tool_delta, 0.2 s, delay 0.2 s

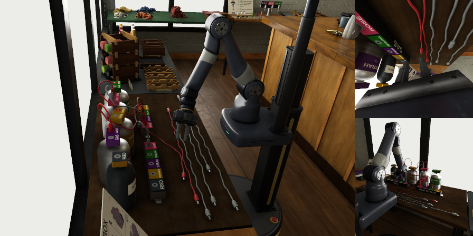R 65 765 1167, -13 71 -69, 94 31 14, 28. Base. Camera 891, 3 49 87, 100 -6 0

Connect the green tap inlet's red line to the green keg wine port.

R473519586483494531500 B500500500
